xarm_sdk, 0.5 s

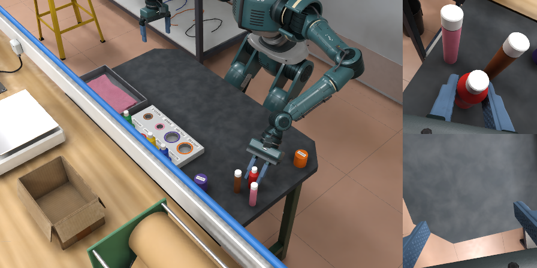R 411 -235 165, 8 9 -99, 100 0 8, 110. L 585 513 48, 68 16 -71, 23 -97 1, 31. Base. Camera 1327 1142 1212, -45 -54 -71, -76 65 -1
right.set_servo_cartesian([410.9, -234.9, 164.7, 175.3, -5.0, 90.6])
right.set_gripper_position(850)
left.set_servo_cartesian([584.5, 513.1, 48.5, 179.5, -44.6, 13.8])
left.set_gripper_position(237)
base.move(0.0, 0.0, 0.0)

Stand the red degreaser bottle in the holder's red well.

left.set_servo_cartesian([582.7, 492.0, 84.8, 179.3, -44.2, 13.1])
left.set_gripper_position(219)
base.move(0.0, -0.3, 0.0)
